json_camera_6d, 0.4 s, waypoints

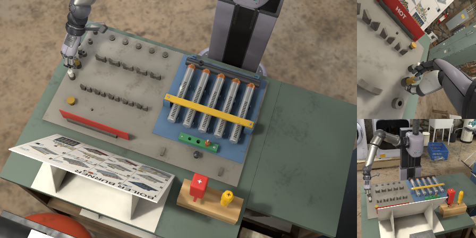R -355 -204 1480, -2 39 92, -49 80 -35, 30, tips 12 18 105, 20 60 105, 5 61 105, -9 34 55. Base. Camera 1344, 3 -39 -92
{"arm": {"position": [-0.355, -0.204, 1.480], "rotation": [0.871, 0.460, -0.173, -0.491, 0.798, -0.349], "gripper": 0.030, "thumb": [0.012, 0.018, 0.105], "index": [0.020, 0.060, 0.105], "middle": [0.005, 0.061, 0.105], "ring": [-0.009, 0.034, 0.055]}, "base": [0.000, 0.000, 0.000]}

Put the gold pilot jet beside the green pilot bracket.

{"arm": {"position": [-0.355, -0.204, 1.481], "rotation": [0.871, 0.460, -0.173, -0.491, 0.798, -0.349], "gripper": 0.018, "thumb": [0.012, 0.025, 0.105], "index": [0.020, 0.056, 0.105], "middle": [0.005, 0.056, 0.105], "ring": [-0.009, 0.034, 0.055]}, "base": [0.000, 0.000, 0.000]}
